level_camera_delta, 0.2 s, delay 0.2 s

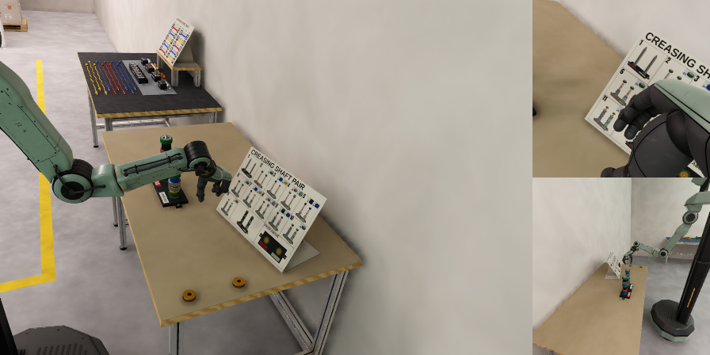R -105 765 1137, -15 98 12, 64 0 77, 52, tips 19 21 148, 30 92 150, 8 92 150, -13 48 80. Base. Camera 947, 7 51 86, 99 -13 0

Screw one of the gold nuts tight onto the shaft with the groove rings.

R555534403492524493501t500500500i500500500m500500500r500500500 B500500500
